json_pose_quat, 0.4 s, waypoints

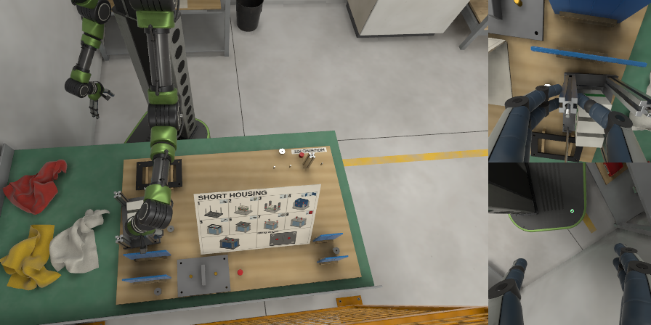R 128 -222 677, 0 0 -100, 100 0 0, 126, tips 0 -75 146, 12 74 147, -12 74 147. L 624 424 965, -1 3 -100, 55 -84 -4, 18, tips 0 16 145, 12 -19 146, -12 -19 146. Base. Camera 717 747 2075, -40 -12 -91, -41 91 7
{"right": {"position": [0.128, -0.222, 0.677], "rotation": [0.000, 0.707, 0.707, 0.000], "gripper": 0.126, "thumb": [0.000, -0.075, 0.146], "index": [0.012, 0.074, 0.147], "middle": [-0.012, 0.074, 0.147]}, "left": {"position": [0.624, 0.424, 0.965], "rotation": [0.018, -0.958, -0.286, 0.002], "gripper": 0.018, "thumb": [0.000, 0.016, 0.145], "index": [0.012, -0.019, 0.146], "middle": [-0.012, -0.019, 0.146]}, "base": [0.000, 0.000, 0.000]}

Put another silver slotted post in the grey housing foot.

{"right": {"position": [0.128, -0.221, 0.677]}, "left": {"position": [0.624, 0.425, 0.964], "rotation": [0.019, -0.958, -0.286, 0.002], "gripper": 0.019, "thumb": [0.000, 0.017, 0.145], "index": [0.012, -0.021, 0.146], "middle": [-0.012, -0.021, 0.146]}}
